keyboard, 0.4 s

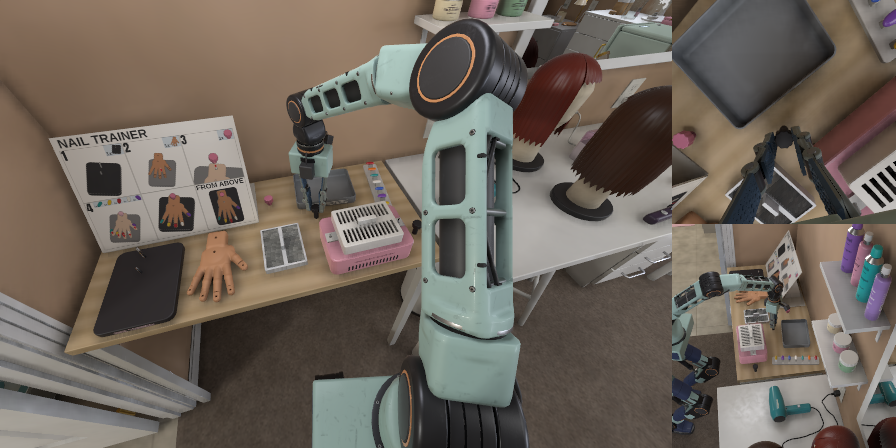R -60 535 552, 0 100 -1, 98 -1 -22, 25. Base. Camera 599, 0 75 66, 100 0 0

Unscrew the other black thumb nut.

> f2 x4
